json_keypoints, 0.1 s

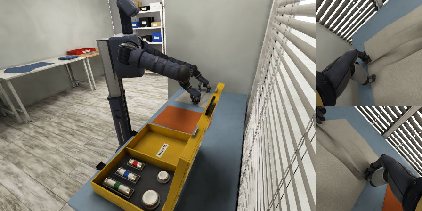R 513 -42 15, 2 0 -100, 93 -36 2, 0, tips 16 37 124, 23 48 125, 6 46 125, -10 43 56, -22 42 51. L 632 169 15, 2 -1 -100, -88 48 -2, 46, tips 15 -18 124, 23 -80 125, 6 -79 125, -10 -40 66, -21 -39 59. Base. Camera 248 -1157 622, -3 88 -48, 100 -1 -7
{"right": {"points": [511.0, -41.7, 134.8, 503.6, -38.2, 14.6, 522.3, -45.3, 14.9], "thumb": [16.1, 36.5, 123.6], "index": [22.9, 48.4, 125.1], "middle": [5.7, 45.9, 124.6], "ring": [-10.0, 43.4, 55.9], "little": [-21.9, 41.9, 51.2]}, "left": {"points": [630.2, 170.3, 135.4, 603.3, 184.7, 14.7, 660.9, 153.1, 16.0], "thumb": [15.2, -18.5, 124.0], "index": [23.1, -79.6, 125.2], "middle": [6.1, -78.8, 125.0], "ring": [-9.6, -40.1, 65.6], "little": [-21.4, -39.2, 59.0]}, "base": [0.0, 0.0, 0.000]}

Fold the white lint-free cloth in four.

{"right": {"points": [511.3, -43.2, 128.8, 503.5, -40.2, 8.7, 522.2, -47.4, 9.0], "thumb": [19.1, 69.6, 107.6], "index": [18.5, 32.0, 117.0], "middle": [4.2, 30.1, 114.4], "ring": [-9.8, 43.7, 55.4], "little": [-21.3, 41.0, 51.9]}, "left": {"points": [630.6, 171.3, 129.3, 611.7, 181.3, 9.0, 651.9, 159.2, 9.6], "thumb": [16.2, -34.4, 121.4], "index": [23.1, -75.1, 125.1], "middle": [6.1, -73.6, 124.1], "ring": [-9.6, -40.1, 62.6], "little": [-20.4, -39.2, 56.0]}}
